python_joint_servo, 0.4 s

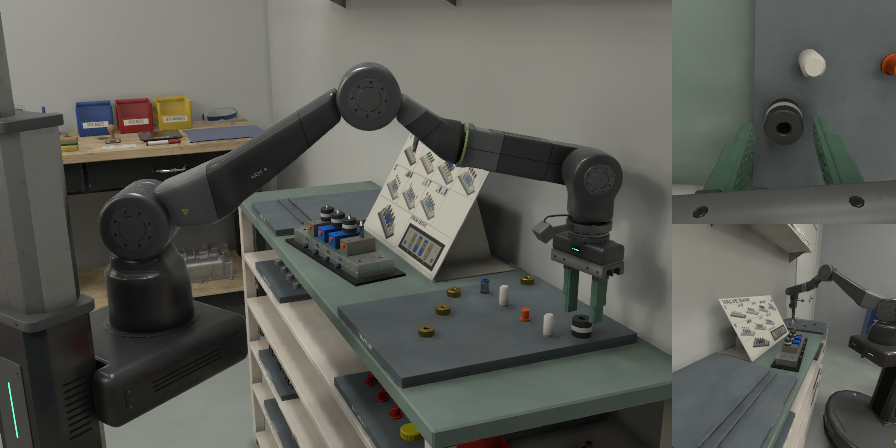R joints 55 69 32 0 78 -29, 426 -634 63, 0 0 -100, 43 90 0, 44. Torso joints 492. Base. Camera -715 -1007 548, 76 58 -28, 60 -80 -3
arm.servo_j([0.957, 1.212, 0.564, -0.004, 1.365, -0.507])
arm.gripper.move(0.044)
torso.move(0.492)
base.move(0.000, 0.000, 0.000)

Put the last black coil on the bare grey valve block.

arm.servo_j([0.957, 1.234, 0.580, -0.004, 1.327, -0.508])
